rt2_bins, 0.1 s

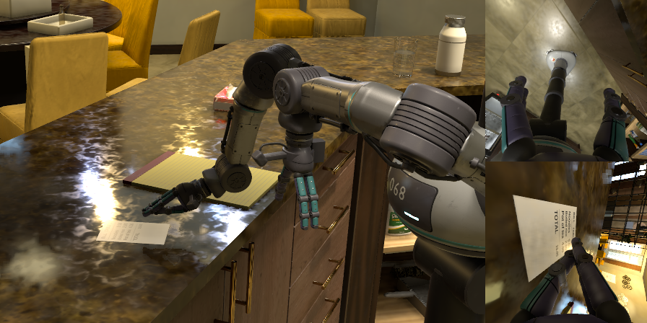R 351 -469 35, 83 -22 -51, 49 -12 86, 0, tips 0 13 95, 8 12 104, -8 12 104. L 272 -48 221, 0 0 -100, 0 -100 0, 83, tips 0 50 96, 8 -49 97, -8 -49 97. Camera 750 878 681, -37 -86 -35, -92 38 5

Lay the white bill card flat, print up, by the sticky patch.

0 134 127 125 131 135 132 254 128 128 128 128 128 128 128 128 128 128 128 128 128 128 128 0 128 128 128 128 128 128 128 128 128
